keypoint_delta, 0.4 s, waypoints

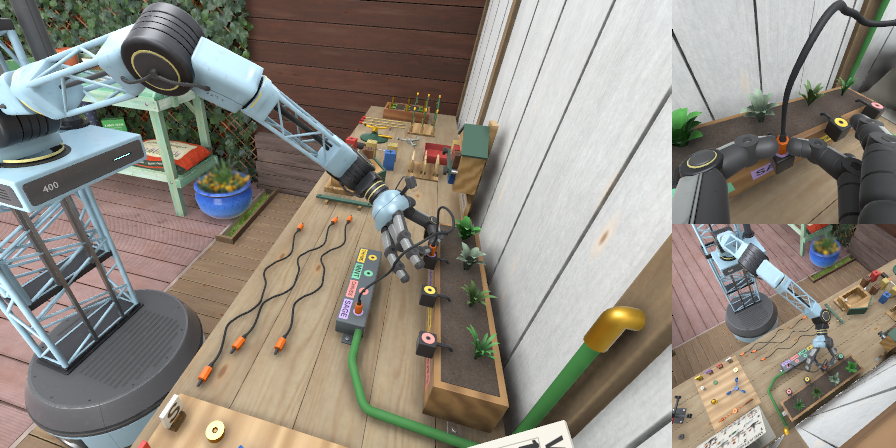R 246 457 582, 65 38 -66, -71 -1 -71, 8, tips 0 -18 158, 30 94 176, 0 13 160, -30 94 176. Camera 586, 3 56 83, 100 -5 0

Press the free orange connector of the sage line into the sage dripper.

R500499500503499503497499497t500499500i500499500m500501500r500501500
